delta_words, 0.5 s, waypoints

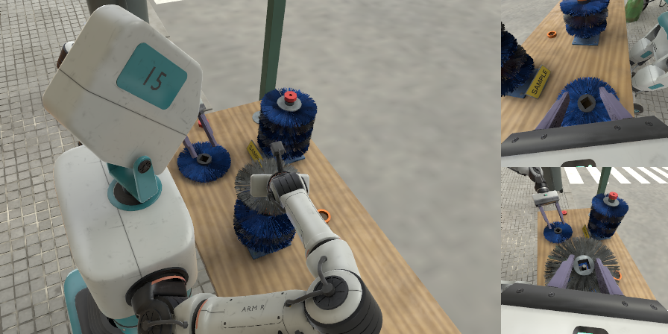R 98 810 687, -5 71 70, 100 0 6, 51. L -104 1003 977, 47 71 -53, -75 0 -67, 75. Base. Camera 1078, 4 74 67, 100 -6 0

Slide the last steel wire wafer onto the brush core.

R right 1 down 17 near 1 close 10 L right 0
